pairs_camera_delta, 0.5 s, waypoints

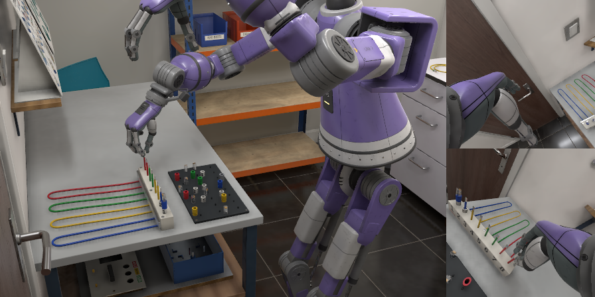R -225 5 1507, 1 89 45, -80 28 -54, 2, tips 13 38 123, 25 56 125, 6 54 124, -10 43 56. L -111 -187 990, 0 89 45, 94 -16 31, 96, tips 15 12 123, 21 -106 124, 4 -106 125, -13 -107 122. Base. Camera 773, -1 -89 -45

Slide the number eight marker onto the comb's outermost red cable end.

R: position x=+0 y=+34 z=+18 rotation rx=+0.0 ry=+10.6 rz=+5.4 grip=-2 thumb thumb_x=+3 thumb_y=+10 thumb_z=-3 index index_x=-2 index_y=-7 index_z=-2 middle middle_x=+0 middle_y=-3 middle_z=-2 ring ring_x=+0 ring_y=+0 ring_z=+1 | L: position x=+0 y=+0 z=+0 | base forward=+0 left=+0 turn_left=+0.0
